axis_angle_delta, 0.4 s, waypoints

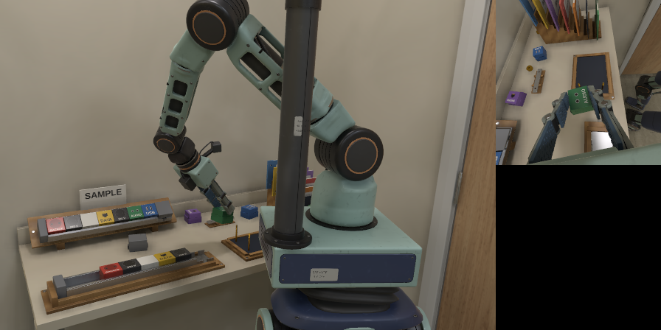R 339 243 964, 42 -47 -77, -74 -67 0, 41. Base. Camera -761 278 1349, 97 -9 -23, -8 -100 4

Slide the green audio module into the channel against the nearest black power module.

position: -5.8 1.4 -5.4; rotation: -0.42 -0.30 -0.85 16.0; gripper: 3.2
base: 0.0 0.0 0.0
